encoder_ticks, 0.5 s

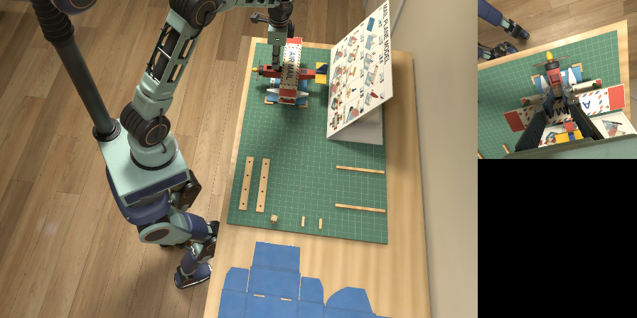R joints -16 31 1 92 -1 58 52, 537 150 1009, 1 0 -100, 56 83 0, 18. Torso joints 378. Base. Camera -35 -756 2176, 21 45 -87, 90 -44 -1
1870,2396,2063,3089,2036,2703,2637,18,378,0,0,2048

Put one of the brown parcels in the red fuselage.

1869,2407,2062,3097,2036,2684,2637,11,378,0,0,2048
